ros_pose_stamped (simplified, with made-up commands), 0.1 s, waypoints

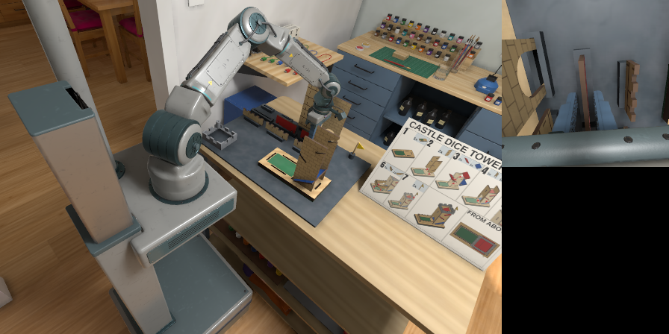R 651 -46 65, 1 0 -100, -100 -9 -1, 22. Base. Camera -187 -489 754, 52 48 -71, 73 -67 9
pose: {position: {x: 0.6508, y: -0.0458, z: 0.0649}, orientation: {x: -0.738, y: 0.675, z: -0.002, w: 0.003}}
gripper: {position: 0.0217}
base: {forward: 0.0000, left: 0.0000, turn_left: 0.000}

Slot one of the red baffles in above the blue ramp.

pose: {position: {x: 0.6509, y: -0.0457, z: 0.0578}, orientation: {x: -0.735, y: 0.678, z: 0.003, w: 0.000}}
base: {forward: 0.0005, left: 0.0000, turn_left: 0.001}
